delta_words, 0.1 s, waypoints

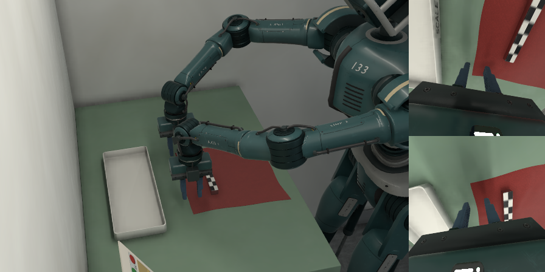R -110 1060 1479, 0 100 1, 98 -1 21, 34. L -65 1057 1267, 0 100 1, 98 0 20, 32. Base. Camera 1099, -2 56 83, 100 3 0

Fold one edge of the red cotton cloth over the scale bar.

R left 3 down 29 away 1 tipaway 0 L left 1 down 29 away 2 tipaway 0 B500499500
